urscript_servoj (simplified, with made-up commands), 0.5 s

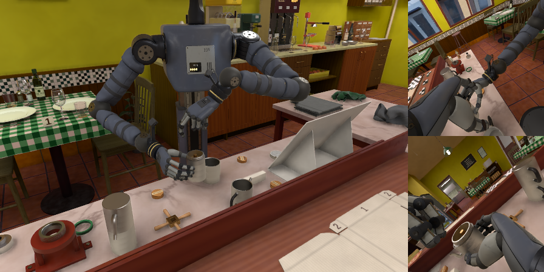R joints -9 43 -30 112 127 3 -13, 459 -119 129, 30 93 -20, 95 -31 0, 57, tips 15 10 124, 21 83 125, 3 82 125, -13 79 122, -28 79 110. L joints 63 21 -72 110 74 -66 15, 385 -93 225, -23 -9 -97, -31 95 -2, 76, tips 15 -4 125, 24 -95 126, 6 -95 125, -10 -40 66, -21 -39 59. Torso joints 729. Base. Camera 1258 -274 611, -88 22 -42, 25 97 -1
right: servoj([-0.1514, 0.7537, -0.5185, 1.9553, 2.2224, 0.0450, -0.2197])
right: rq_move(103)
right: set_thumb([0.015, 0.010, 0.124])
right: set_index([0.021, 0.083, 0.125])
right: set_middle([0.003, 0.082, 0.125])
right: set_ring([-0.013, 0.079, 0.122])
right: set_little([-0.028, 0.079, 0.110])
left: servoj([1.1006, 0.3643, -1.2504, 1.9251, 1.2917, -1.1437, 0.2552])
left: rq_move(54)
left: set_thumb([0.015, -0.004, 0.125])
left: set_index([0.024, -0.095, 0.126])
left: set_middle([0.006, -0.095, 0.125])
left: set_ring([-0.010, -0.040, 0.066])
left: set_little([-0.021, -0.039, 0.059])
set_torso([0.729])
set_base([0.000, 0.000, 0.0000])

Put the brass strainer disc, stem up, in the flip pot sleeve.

right: servoj([-0.1034, 0.4666, -0.4833, 1.6835, 2.1327, -0.1496, -0.3513])
right: rq_move(143)
right: set_thumb([0.016, 0.026, 0.122])
right: set_index([0.021, 0.074, 0.124])
right: set_middle([0.004, 0.077, 0.125])
right: set_ring([-0.013, 0.077, 0.122])
right: set_little([-0.028, 0.078, 0.110])
left: servoj([0.9822, 0.7406, -1.2731, 2.1567, 1.3349, -1.0408, 0.0072])
left: rq_move(47)
left: set_thumb([0.015, 0.000, 0.125])
left: set_index([0.024, -0.094, 0.126])
left: set_middle([0.006, -0.094, 0.125])
left: set_ring([-0.010, -0.040, 0.067])
set_base([0.000, 0.000, -0.0002])
